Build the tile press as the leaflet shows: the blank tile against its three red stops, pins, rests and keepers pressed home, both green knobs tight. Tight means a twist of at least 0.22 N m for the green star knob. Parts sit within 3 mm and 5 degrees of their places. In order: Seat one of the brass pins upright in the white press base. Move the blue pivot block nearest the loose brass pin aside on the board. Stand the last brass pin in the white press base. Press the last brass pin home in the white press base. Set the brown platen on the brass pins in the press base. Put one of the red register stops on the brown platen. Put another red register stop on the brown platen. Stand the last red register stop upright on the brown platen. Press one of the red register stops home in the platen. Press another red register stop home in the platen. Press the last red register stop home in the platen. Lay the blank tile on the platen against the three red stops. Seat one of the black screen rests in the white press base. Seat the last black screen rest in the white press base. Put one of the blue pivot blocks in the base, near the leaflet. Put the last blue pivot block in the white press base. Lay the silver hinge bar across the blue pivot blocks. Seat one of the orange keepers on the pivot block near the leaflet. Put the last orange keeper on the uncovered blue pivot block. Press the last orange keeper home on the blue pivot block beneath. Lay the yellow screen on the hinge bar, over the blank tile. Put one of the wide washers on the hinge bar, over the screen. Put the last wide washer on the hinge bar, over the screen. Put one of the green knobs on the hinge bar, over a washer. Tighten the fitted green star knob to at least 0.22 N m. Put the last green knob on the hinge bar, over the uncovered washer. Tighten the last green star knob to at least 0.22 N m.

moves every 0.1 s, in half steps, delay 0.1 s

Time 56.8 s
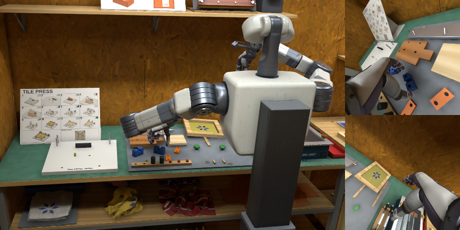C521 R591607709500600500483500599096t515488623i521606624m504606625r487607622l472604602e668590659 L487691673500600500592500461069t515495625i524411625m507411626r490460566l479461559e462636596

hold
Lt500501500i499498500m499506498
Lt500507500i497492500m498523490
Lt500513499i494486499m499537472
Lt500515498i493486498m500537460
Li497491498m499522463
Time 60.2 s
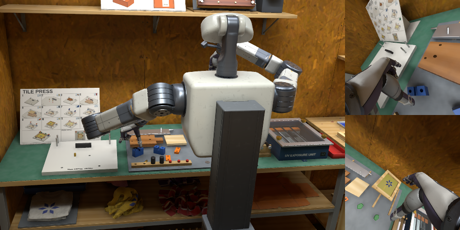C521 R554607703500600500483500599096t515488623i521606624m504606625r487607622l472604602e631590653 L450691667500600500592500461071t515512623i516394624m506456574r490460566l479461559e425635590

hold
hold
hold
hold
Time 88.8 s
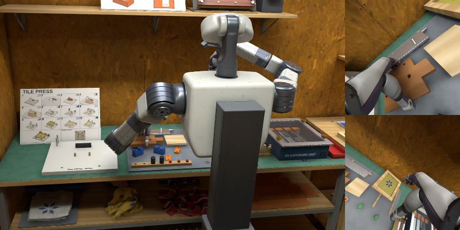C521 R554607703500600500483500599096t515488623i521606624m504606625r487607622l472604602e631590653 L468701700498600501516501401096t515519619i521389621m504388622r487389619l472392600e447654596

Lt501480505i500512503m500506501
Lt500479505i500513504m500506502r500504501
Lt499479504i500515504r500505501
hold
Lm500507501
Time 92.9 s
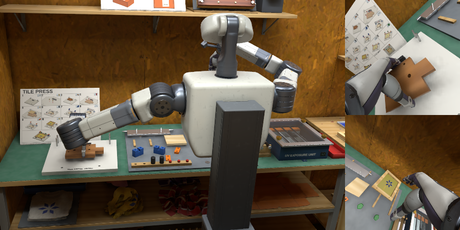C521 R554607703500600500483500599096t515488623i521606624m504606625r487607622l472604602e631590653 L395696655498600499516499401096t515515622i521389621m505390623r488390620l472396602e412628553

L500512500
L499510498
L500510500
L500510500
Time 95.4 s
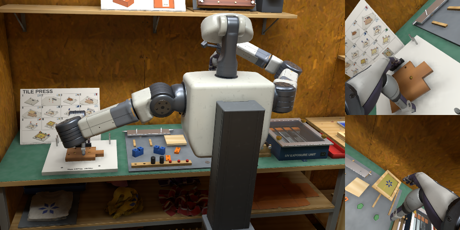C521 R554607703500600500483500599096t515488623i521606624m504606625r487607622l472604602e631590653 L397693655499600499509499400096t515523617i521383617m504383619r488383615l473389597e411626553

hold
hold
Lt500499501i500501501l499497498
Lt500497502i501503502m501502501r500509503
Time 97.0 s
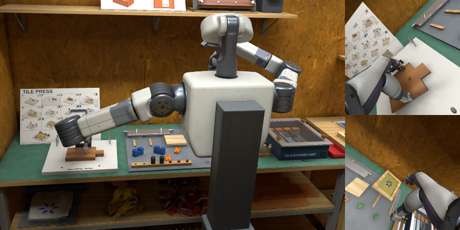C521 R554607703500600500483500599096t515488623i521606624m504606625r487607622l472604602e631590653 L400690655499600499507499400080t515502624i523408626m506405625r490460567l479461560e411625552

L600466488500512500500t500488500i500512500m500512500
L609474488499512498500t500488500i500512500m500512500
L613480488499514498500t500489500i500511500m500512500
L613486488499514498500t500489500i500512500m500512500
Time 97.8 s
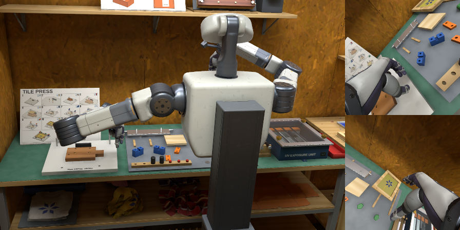C521 R554607703500600500483500599096t515488623i521606624m504606625r487607622l472604602e631590653 L441682650498600499490499401029t515477625i523433626m506432625r490460566l479461560e410623549

L614500489499512498500t501500500m500501500
L614502489499512498500t501494498i500504499m500504499r500500499l500500499
L613506488500514500500t500499500i500501500m500501500l501500500
L613508488500514500500t500494499i500503499m500502499l500500499
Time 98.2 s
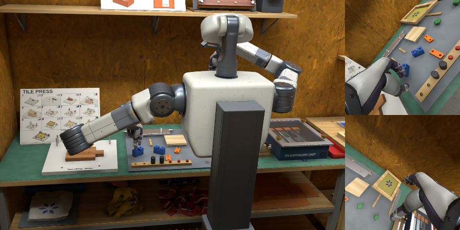C521 R554607703500600500483500599096t515488623i521606624m504606625r487607622l472604602e631590653 L463682647499600499481499402021t515472624i523436625m506435625r490460566l479461559e415634552

L615512487500514500500t500491498i500504499m500504499r500500497l500500498
L613516488499514498500t500501500i500498500m500499500r500500501l500500501
L609522488499514498500m500498501r500500501l500500501
L605528490501512497500
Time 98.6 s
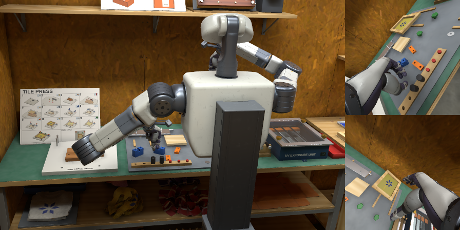C521 R554607703500600500483500599096t515488623i521606624m504606625r487607622l472604602e631590653 L485685645499600499472499404015t515468623i523437625m506437624r490460565l479461559e423646559

L587532490502510499500
L562534492500508500500
L536528495500506500500
L515516499
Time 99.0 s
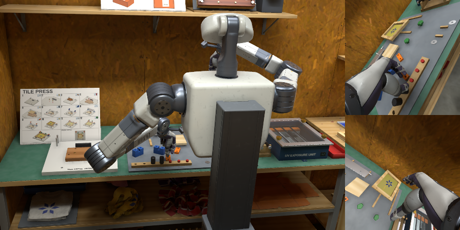C521 R554607703500600500483500599096t515488623i521606624m504606625r487607622l472604602e631590653 L501691643499600500466500406022t515472624i523434625m506435625r490460566l478461559e433657563

hold
hold
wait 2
L497512499
L497524499
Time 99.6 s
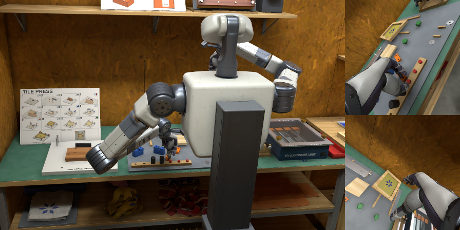C521 R554607703500600500483500599096t515488623i521606624m504606625r487607622l472604602e631590653 L502692643500600500465500406022t515472624i523434625m506435625r490460566l478461559e435658563

L499530498
L502526499500502500500
L502522499
L500520500
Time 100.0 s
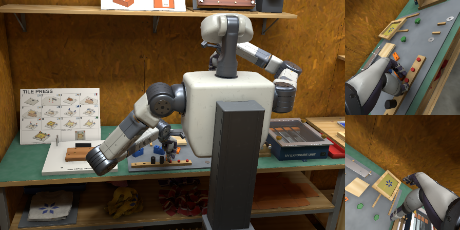C521 R554607703500600500483500599096t515488623i521606624m504606625r487607622l472604602e631590653 L502697643500600500465500406022t515472624i523434625m506435625r490460566l478461559e435658561

L500512500
L500506500
hold
Lt500496500i500504500m500505500
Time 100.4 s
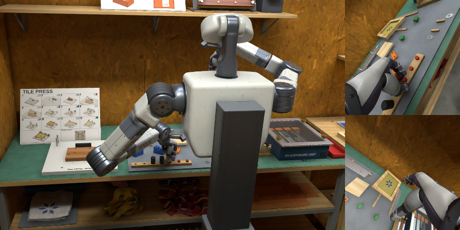C521 R554607703500600500483500599096t515488623i521606624m504606625r487607622l472604602e631590653 L502699643500600500464500407022t515472624i523434625m506435625r490460566l478461559e436659561

hold
Li500504500m500505500
Lt500497500i500505500m500505500
Lt500497500m500505500
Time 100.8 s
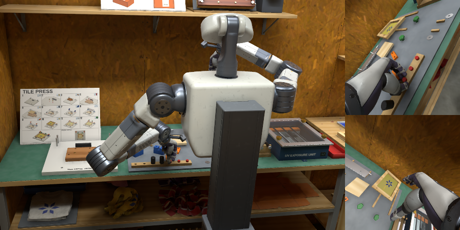C521 R554607703500600500483500599096t515488623i521606624m504606625r487607622l472604602e631590653 L502699643500600500464500407014t515468624i523438625m506440625r490460566l478461559e436659561

Li500505500m500505500
Lt500501500i500505500m500501500
Li500505500
Li500505500
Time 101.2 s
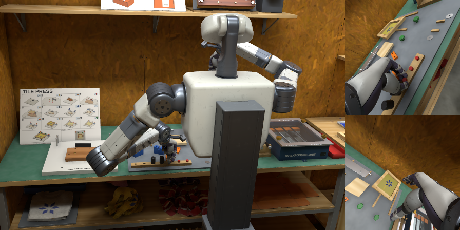C521 R554607703500600500483500599096t515488623i521606624m504606625r487607622l472604602e631590653 L502699643500600500464500407009t515468624i524444626m507443626r490460566l478461559e436659561

Lt500498499i500501499m500502499
Lt500492498i499503498m500505498r500500498l501500499
Lt501488497i499505497m499507497r500500497l501500497
Lt501492498i499504498m499505498
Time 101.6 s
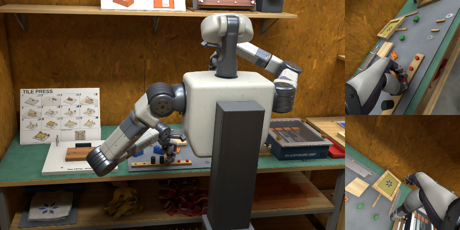C521 R554607703500600500483500599096t515488623i521606624m504606625r487607622l472604602e631590653 L502699643500600500465500407007t515467624i524446625m507444625r490460565l479461559e436659561

Lr500500497l501500497
Li499503499r500500497l501499497
hold
Lt500493498r500500497l500500498
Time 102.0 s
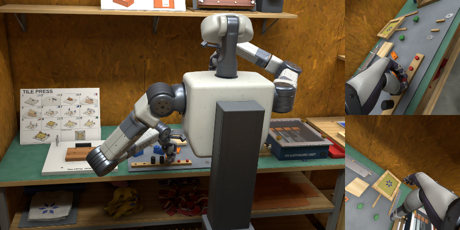C521 R554607703500600500483500599096t515488623i521606624m504606625r487607622l472604602e631590653 L502699643500600500464500407006t515466624i524446625m506444625r490460561l479460555e436659561

Ll500500498
L500496500r500499497l500500498
L500488500
L500478500
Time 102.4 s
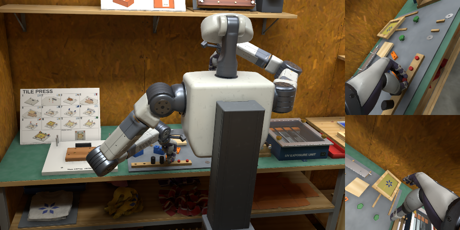C521 R554607703500600500483500599096t515488623i521606624m504606625r487607622l472604602e631590653 L502699643500600500464500407006t515466624i524446625m506444625r490460558l479460553e436659561

L500470500r500499499l500499499
L490456503500494500500
L477440508500484500500
L453428514500474500500r499499499l500499499
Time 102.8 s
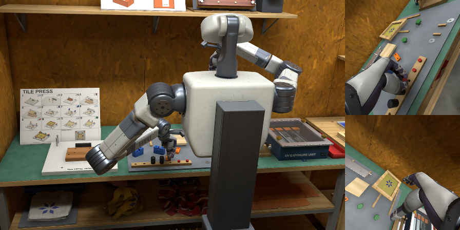C521 R554607703500600500483500599096t515488623i521606624m504606625r487607622l472604602e631590653 L501692643500600500467500406006t515466624i524446625m506444625r490459557l479459552e435658562

L430426517500468500500
L407434520500464500500
L394446518500464500500r500499499
L389458516500464500500e457452482
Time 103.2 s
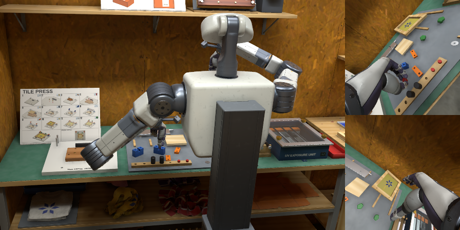C521 R554607703500600500483500599096t515488623i521606624m504606625r487607622l472604602e631590653 L487679647500600500488500401006t515466624i524446625m506444625r490458556l478459551e430654563

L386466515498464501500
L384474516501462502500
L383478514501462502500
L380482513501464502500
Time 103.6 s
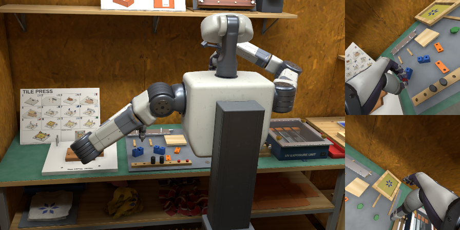C521 R554607703500600500483500599096t515488623i521606624m504606625r487607622l472604602e631590653 L464673650500600500512500401005t515466624i523446625m506444625r490457556l478458551e422645559

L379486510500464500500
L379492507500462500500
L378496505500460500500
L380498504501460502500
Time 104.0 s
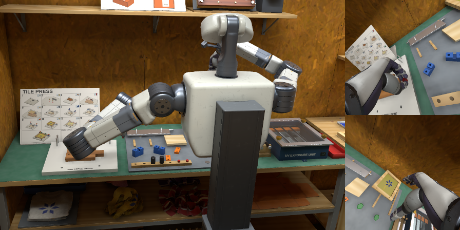C521 R554607703500600500483500599096t515488623i521606624m504606625r487607622l472604602e631590653 L441670652500600500537500407005t515466624i523446625m506444625r490457556l478458551e417638554

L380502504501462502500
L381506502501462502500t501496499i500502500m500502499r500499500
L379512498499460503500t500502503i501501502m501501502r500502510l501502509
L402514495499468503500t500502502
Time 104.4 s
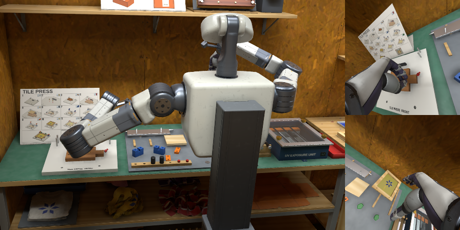C521 R554607703500600500483500599096t515488623i521606624m504606625r487607622l472604602e631590653 L418671652500600501559501420000t515460622i523449624m506449623r490457556l478459551e416635551

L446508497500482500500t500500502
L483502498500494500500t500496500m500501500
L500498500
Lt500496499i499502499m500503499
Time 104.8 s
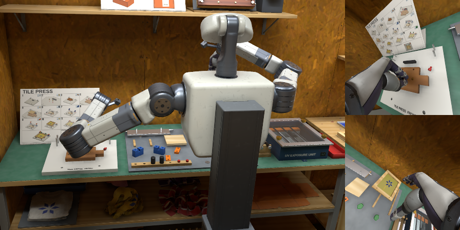C521 R554607703500600500483500599096t515488623i521606624m504606625r487607622l472604602e631590653 L407672651500600500568500427000t515460625i524449626m507449625r490459566l479461559e416634551

L500500500500500500500t501493497i499504498m499504498r500500498l500500498
Lt500494497
L500498500t500499499i500499500m500498499
L500496500t500507500i501491500m500490500r500500501l500500501
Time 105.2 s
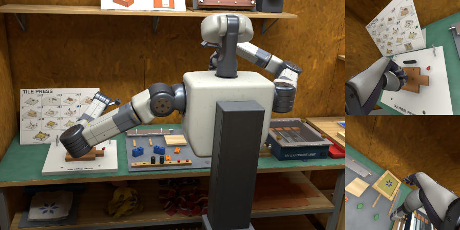C521 R554607703500600500483500599096t515488623i521606624m504606625r487607622l472604602e631590653 L408672652500600500568500427000t515459624i524450625m506450625r490459564l479461558e416634551

L500492500t500512501i500488501m500485501r500500502
L500490500t500512501i500487500
L500488500
L500488500
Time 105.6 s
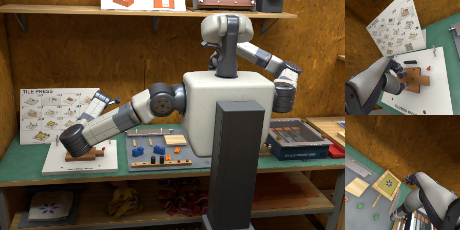C521 R554607703500600500483500599096t515488623i521606624m504606625r487607622l472604602e631590653 L408670651499600500568500427018t515470624i524438626m506436626r490460566l478461559e415634551

L500490500
hold
hold
hold
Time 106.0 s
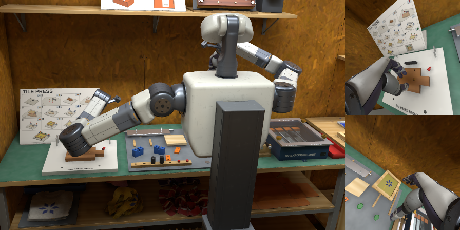C521 R554607703500600500483500599096t515488623i521606624m504606625r487607622l472604602e631590653 L408669651499600500568500427021t515471625i524435625m506435626r490460566l478461559e415633551

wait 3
L520490499500502500500
L541478496
L569474493500504500500
L588478492499506498500
L599488491499508498500
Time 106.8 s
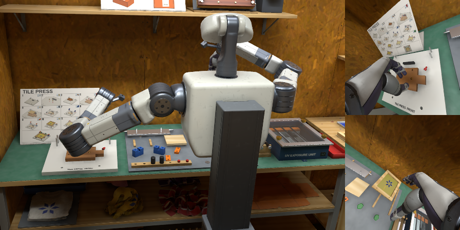C521 R554607703500600500483500599096t515488623i521606624m504606625r487607622l472604602e631590653 L414666651499600500567501426021t515471625i524435625m506435626r490460566l478461559e415634552

L597496492
L578506493500504500500
L554508496500504500500
L530508498
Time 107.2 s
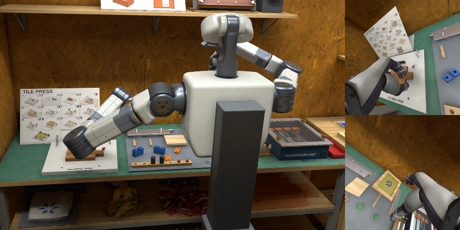C521 R554607703500600500483500599096t515488623i521606624m504606625r487607622l472604602e631590653 L432665649500600500564500424021t515471625i524435625m506435626r490460566l478461559e418638555

hold
hold
hold
hold
L521502505500508500500
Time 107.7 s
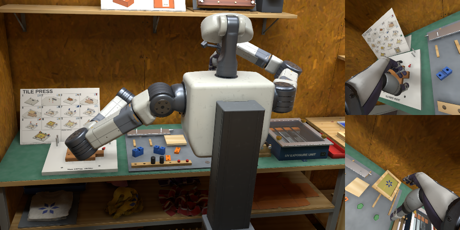C521 R554607703500600500483500599096t515488623i521606624m504606625r487607622l472604602e631590653 L436666649500600500563500423021t515471625i524435625m506435626r490460566l478461559e419640556

L544506511500518500500
L570510517500528500500
L585514519500534500500
L598518518500538500500
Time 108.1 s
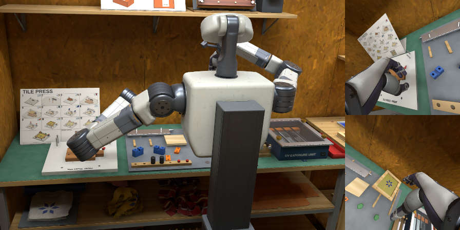C521 R554607703500600500483500599096t515488623i521606624m504606625r487607622l472604602e631590653 L443667650500600500555500417021t515471625i524435625m506435626r490460566l478461559e420642559

L602522514499540498500
L603522511499540498500
L602524505500540500500
L604526499502540499500
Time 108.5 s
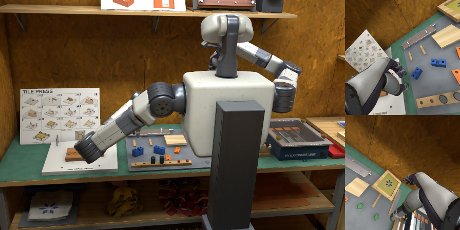C521 R554607703500600500483500599096t515488623i521606624m504606625r487607622l472604602e631590653 L462670653500600499532499405021t515471625i524435625m506435626r490460566l478461559e425648565

L605530494502540499500
L604532491500540500500e526522520
L605536485500540500500
L604540479499540498500
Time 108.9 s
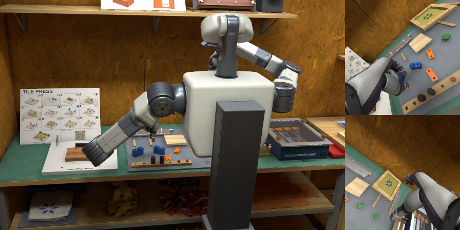C521 R554607703500600500483500599096t515488623i521606624m504606625r487607622l472604602e631590653 L483676653500600500506500400021t515471625i524435625m506435626r490460566l478461559e431653569

L602546475499540498500
L594550473499538498500
L584554471500534500500
L564548475502528499500
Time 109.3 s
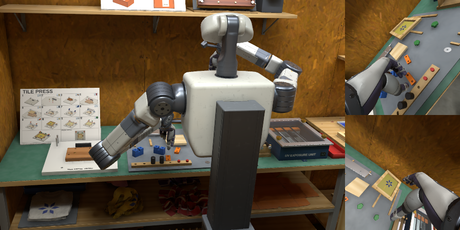C521 R554607703500600500483500599096t515488623i521606624m504606625r487607622l472604602e631590653 L502684648500600499479499402021t515471625i524435625m506435626r490460566l478461559e437658571

L545536483502520499500
L523520492499512498500
hold
L500502500
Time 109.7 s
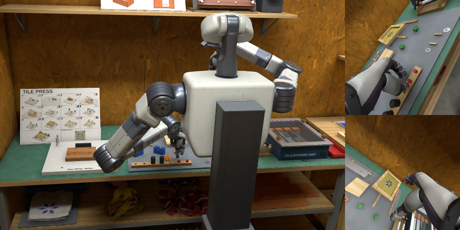C521 R554607703500600500483500599096t515488623i521606624m504606625r487607622l472604602e631590653 L512692645500600500465500406021t515471625i524435625m506435626r490460566l478461559e441661570

hold
hold
L499512498503498501500
L499524498
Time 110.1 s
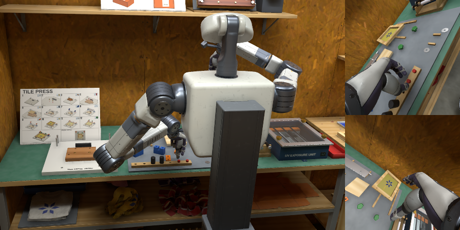C521 R554607703500600500483500599096t515488623i521606624m504606625r487607622l472604602e631590653 L512692645500600500465500406021t515471625i524435625m506435626r490460566l478461559e440661570

L499528498
L500524500
L500522500
L500520500
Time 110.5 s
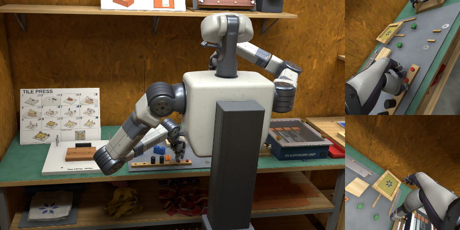C521 R554607703500600500483500599096t515488623i521606624m504606625r487607622l472604602e631590653 L512697644500600500465500406021t515471625i524435625m506435626r490460566l478461559e441662568

L500514500
hold
hold
Lt500494500i500505500m500505500
hold
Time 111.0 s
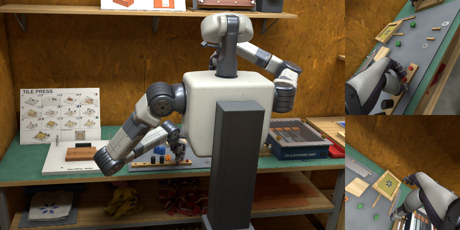C521 R554607703500600500483500599096t515488623i521606624m504606625r487607622l472604602e631590653 L512699644500600501465501406021t515471625i524435625m506435626r490460566l478461559e441662567

Lt500494500i500505500m500506500
Lt500495500i500505500
Lt500495500i500505500m500501499
Lt500495500i500506500
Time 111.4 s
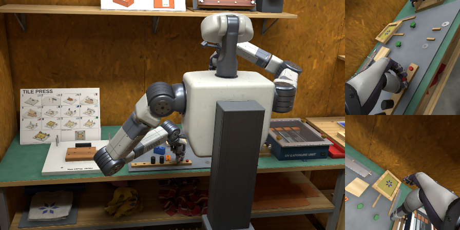C521 R554607703500600500483500599096t515488623i521606624m504606625r487607622l472604602e631590653 L512699645500600501465501406010t515465625i524441626m506439626r490460566l478461559e441662567

Lt500500499
Lt501495498i499503499m500504499
Lt501490496i498504497m500506498r500500497l501500498
Lt502485495i498505497m500507498
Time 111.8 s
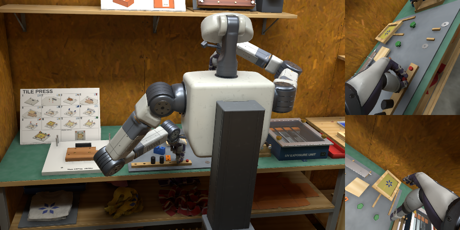C521 R554607703500600500483500599096t515488623i521606624m504606625r487607622l472604602e631590653 L512699644500600501465501406006t515464625i524444626m506440625r490460566l478461559e441662567

Lr500500497l501500497
Lt502487496r500500497
Ll500500498
Lr500500497l500500498
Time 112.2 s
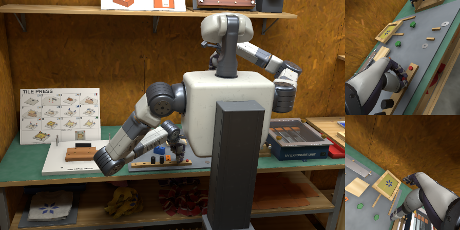C521 R554607703500600500483500599096t515488623i521606624m504606625r487607622l472604602e631590653 L512699644500600500465500406004t515462624i524444625m506441625r490460562l479460556e441662567

hold
Lm500506497r500499497l500499498
L500496500
L500488500r500499498l500499498
L501478502
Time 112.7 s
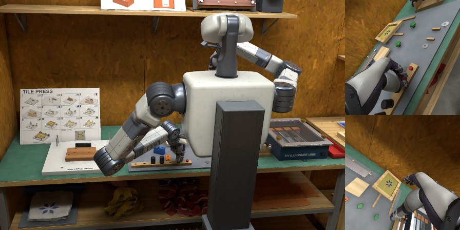C521 R554607703500600500483500599096t515488623i521606624m504606625r487607622l472604602e631590653 L512699644500600500465500406004t515462624i524444625m506441625r490459558l479459553e441662567

L500470500r500499498l500499498
L488462504500494500500
L466450509500482500500
L438446515500470500500
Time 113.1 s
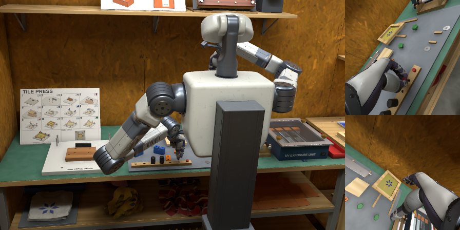C521 R554607703500600500483500599096t515488623i521606624m504606625r487607622l472604602e631590653 L511693645500600501468501405004t515462624i524444625m506441625r490458556l478458551e441661569

L414450516500464500500e465476494
L397460516500460500500e458470484
L389468518500458500500e457468479
L385476518500458500500
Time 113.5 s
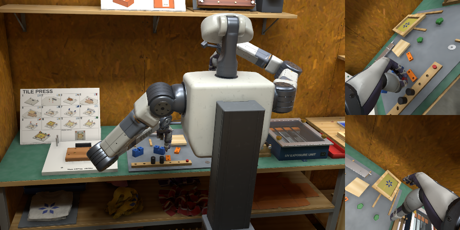C521 R554607703500600500483500599096t515488623i521606624m504606625r487607622l472604602e631591653 L494684648500600501492501400004t516462624i524444625m506441625r490458556l478458551e435657567

L386482515501458502500
L387486512499458503500
L384488512499458503500
L384490512500458500500
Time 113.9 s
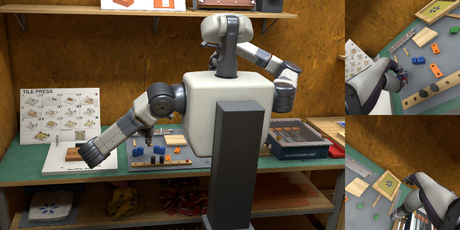C521 R554607703500600500483500599096t515488623i521606624m504606625r487607622l472604602e631590653 L472680651499600501520501402004t516462624i524444625m506441625r490458556l478458551e428651562

L387492510501460502500
L387494508501458502500
L389496504501458502500
L388498503500458500500e484478486
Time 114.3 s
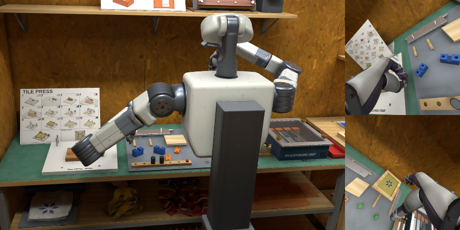C521 R554607703500600500483500599096t515488623i521606624m504606625r487607622l472604602e631590653 L450679653499600501546501411004t516462624i524444625m506441625r490458556l478458551e424647558

L388500503500460500500t500488496m500507497r499499500e484478491
L387500501501460502500
L391502499501458502500
L393506495501458502500
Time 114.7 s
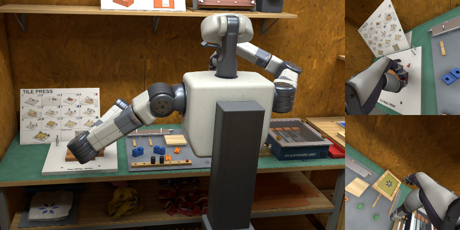C521 R554607703500600500483500599096t515488623i521606624m504606625r487607622l472604602e631591653 L428678653499600501568501427004t515462624i524444625m507441625r490457556l478458551e421643555

L392508493499458503500
L393510491499458503500
L394512493501458502500
L395516490501460502500e499496514
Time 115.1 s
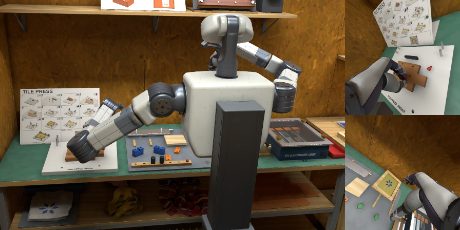C521 R554607703500600500483500599096t515488623i521606624m504606625r487607622l472604602e631590653 L407680652498600500586502449004t514462624i524444625m507441625r490457556l478458551e420642556

L397518489500460500500e499496519
L400524487500460500500
L405534487501460502500t503488496i499505499
L422540489501464502500
